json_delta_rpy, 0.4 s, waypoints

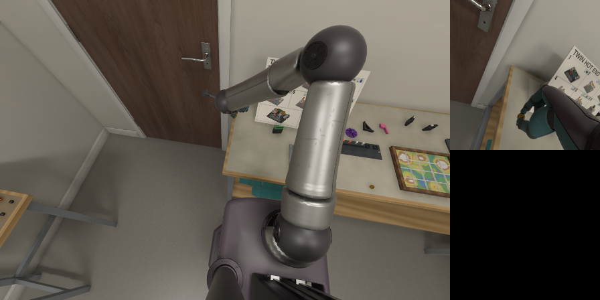R 554 192 112, 3 -1 -100, 93 -35 3, 3, tips 16 33 124, 16 57 125, 7 45 63, -10 42 56, -22 42 51. Base. Camera 6 164 791, 46 6 -88, 14 -99 0

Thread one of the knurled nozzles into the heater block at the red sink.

{"arm": {"position": {"x": -63.7, "y": 2.4, "z": 13.4}, "rotation": {"roll": -0.1, "pitch": 0.2, "yaw": 19.3}, "grip": 0.00, "thumb": {"thumb_x": 1.7, "thumb_y": 17.1, "thumb_z": -5.4}, "index": {"index_x": 2.8, "index_y": -17.1, "index_z": -6.7}, "middle": {"middle_x": 0.0, "middle_y": 0.0, "middle_z": -0.2}, "ring": {"ring_x": 0.0, "ring_y": 1.0, "ring_z": 0.0}, "little": {"little_x": 0.7, "little_y": -0.9, "little_z": 0.6}}, "base": {"forward": -0.4, "left": -0.5, "turn_left": 0.0}}
